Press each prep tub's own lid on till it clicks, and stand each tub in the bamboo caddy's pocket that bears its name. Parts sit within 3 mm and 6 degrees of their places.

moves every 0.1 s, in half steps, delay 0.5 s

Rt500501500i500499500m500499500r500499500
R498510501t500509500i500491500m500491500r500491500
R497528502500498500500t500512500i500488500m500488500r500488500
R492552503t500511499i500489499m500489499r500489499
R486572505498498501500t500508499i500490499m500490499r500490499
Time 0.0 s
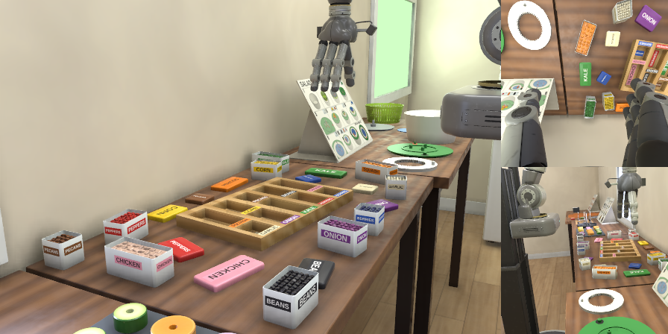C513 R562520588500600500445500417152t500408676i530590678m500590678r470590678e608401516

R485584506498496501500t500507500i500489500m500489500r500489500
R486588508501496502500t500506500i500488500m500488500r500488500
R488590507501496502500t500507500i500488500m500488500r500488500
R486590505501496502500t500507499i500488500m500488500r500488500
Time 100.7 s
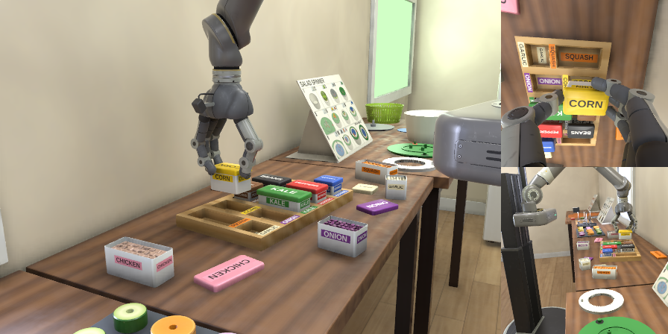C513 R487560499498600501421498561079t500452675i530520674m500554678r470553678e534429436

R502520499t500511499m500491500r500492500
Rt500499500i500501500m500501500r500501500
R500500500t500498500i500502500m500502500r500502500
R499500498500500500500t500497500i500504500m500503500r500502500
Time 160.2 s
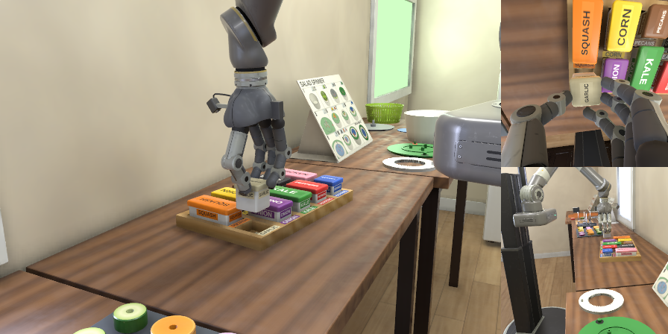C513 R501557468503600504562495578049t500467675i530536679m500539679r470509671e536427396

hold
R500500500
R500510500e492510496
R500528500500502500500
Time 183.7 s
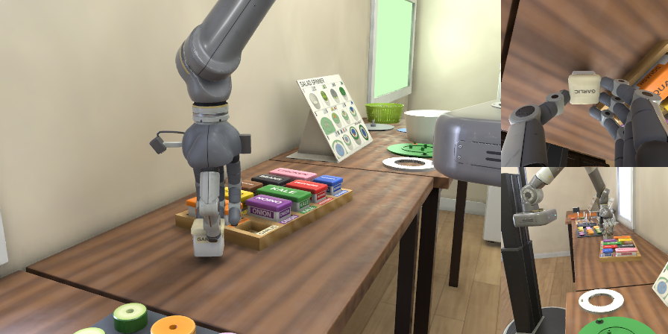C513 R484566446500600505507495600050t500463676i530535678m500536679r470521675e550425460

R536498538499534498500e528494514
R534500540500534500500e527496517
R536504538500532500500e524496512
R534506537502530499500
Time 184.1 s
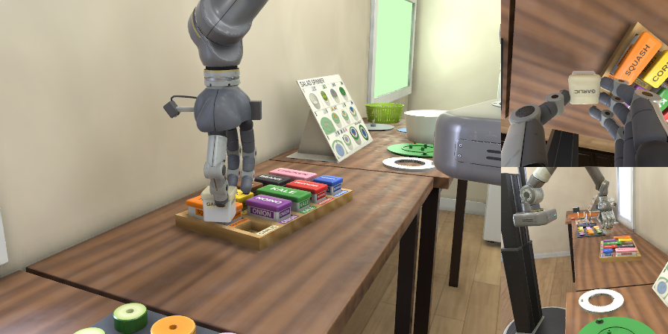C513 R490555453501600505527495596050t500463676i530535678m500536679r470521675e561419462

R526510528502524499500
R517512520500516500500
R508508511500508500500
R504502505
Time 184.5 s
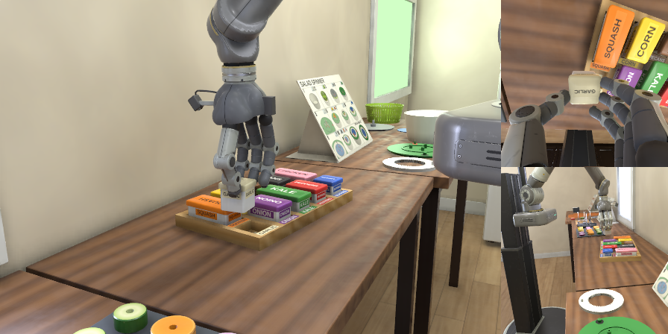C513 R498555462502600504551495586050t500463676i530535678m500536679r470521675e568418465

hold
hold
R500522500500504500500
R500544500500508500500
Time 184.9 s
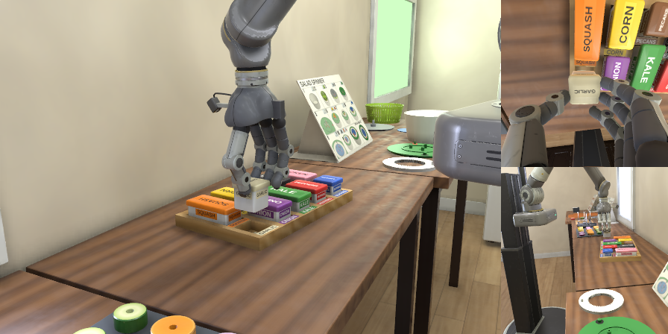C513 R502557467503600504562495578050t500463676i530535678m500536679r470521675e569417466

R499548498
R498540501
R500534500
R502530499t500515496i500490497m500488497
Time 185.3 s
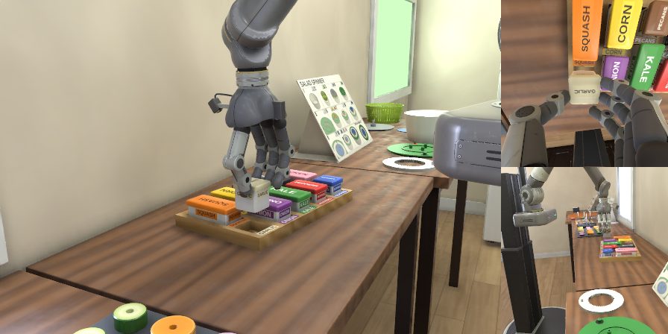C513 R502559467503600504563495577050t500463676i530535678m500536679r470521675e568418466

R500516497t500505499i500496499m500496499
Rt500499500i500501500m500501500r500501500
Rt500498500i500502500m500502500r500502500
R500500500t500497500i500503500m500503500r500504500
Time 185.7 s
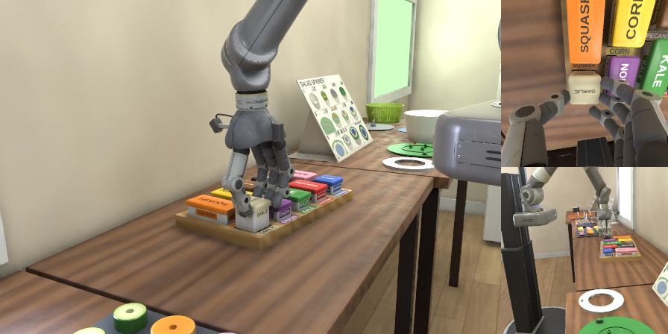C513 R502569467504600504565495576050t500463676i530535678m500536679r470521675e562424469

Rt500496500i500504500m500504500r500505500
Rt500496500i500504500m500504500r500514502
R502500503t500498500i500504500r500514502
R502500503i500504500r500511502
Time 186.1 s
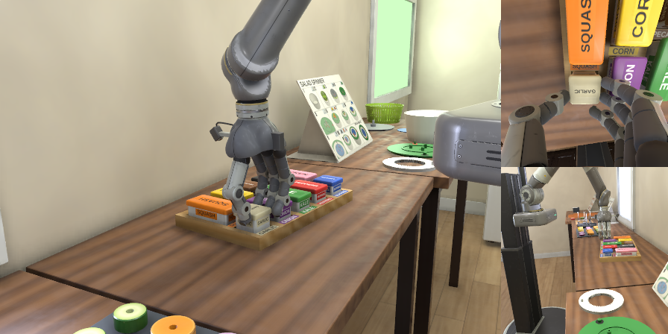C513 R502571467504600504565494576053t500461676i530537678m500538679r470521675e561425469

Rt500501500m500504500r500506501
Ri500504500
Ri500504500
Ri500504500m500504500r500501500
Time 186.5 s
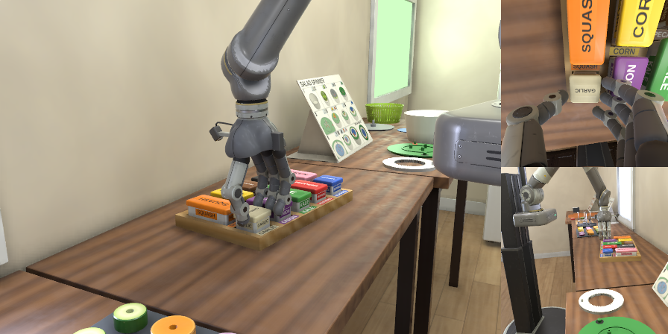C513 R502571466503600504565495576058t500458676i530538678m500539678r470533677e561425470

Ri500505500
Ri500505501
hold
R501498502
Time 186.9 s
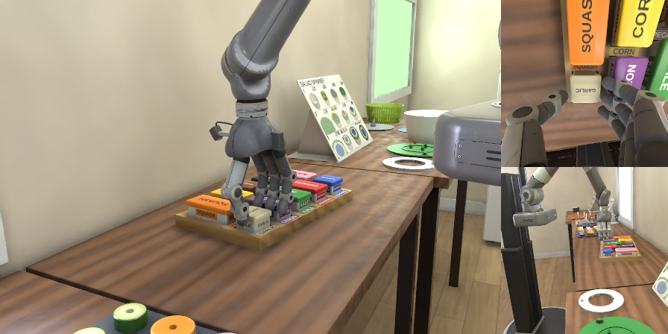C513 R502571466503600504565494576058t500458676i530539678m500540678r470538678e561425469

R500494500
R500482500
R502468499m500499500
R503446498i500498500m500497500
R506426495t500495500i500502499m500502500r500506500e548466487
